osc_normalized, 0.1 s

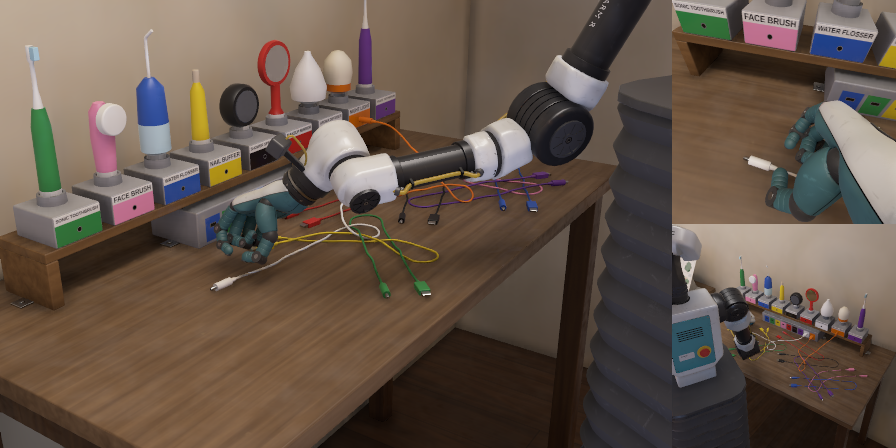R 557 -414 32, 47 20 -86, 38 -93 0, 13, tips 17 27 107, 18 67 107, 6 43 75, -10 40 66, -21 39 59. Base. Camera 900 635 533, -40 -83 -38, -90 44 -1

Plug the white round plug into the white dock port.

[0.024, 0.007, -0.018, 0.000, 0.000, 0.000, 0.74, 0.000, 0.000, 0.000, 0.000, 0.000, 0.000, 0.000, 0.000, 0.000, 0.000, 0.000, 0.000, 0.000, 0.000, 0.000, 0.000, 0.000, 0.000]
